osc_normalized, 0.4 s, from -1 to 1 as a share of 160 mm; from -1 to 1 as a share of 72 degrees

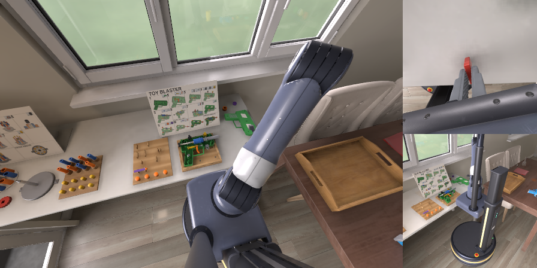R 270 -218 786, 0 0 -100, 27 -96 0, 9. Base. Head -13 58. Camera 8 137 1519, 52 -12 -85, -23 -97 0

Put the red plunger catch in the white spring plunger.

[0.021, 0.079, 0.378, 0.000, -0.001, -0.021, 1.00, 0.000, 0.000, 0.000, 0.000, 0.000]
